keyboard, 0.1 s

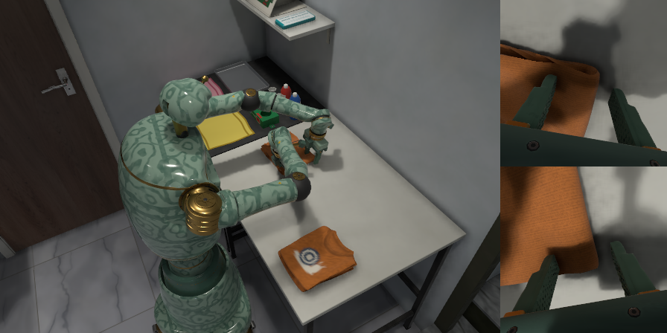R 54 1163 1142, 9 98 17, 48 10 -87, 57. L 171 1164 1212, -14 99 4, 48 10 -87, 57. Base. Camera 1990, -6 70 71, 100 8 0

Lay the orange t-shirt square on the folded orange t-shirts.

R> f3 L> f3
